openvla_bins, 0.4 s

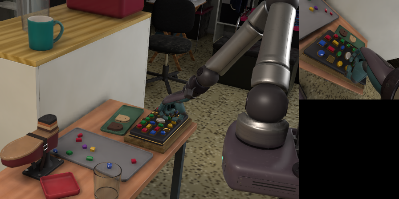R 77 83 1665, -7 91 42, -89 -24 38, 6, tips 17 33 102, 17 64 108, 7 44 74, -10 41 66, -21 39 59. Camera 1584, 8 -91 -41

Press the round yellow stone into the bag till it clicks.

121 115 121 128 126 128 42 128 126 130 128 128 128 128 128 128 128 128 128 128 128 128
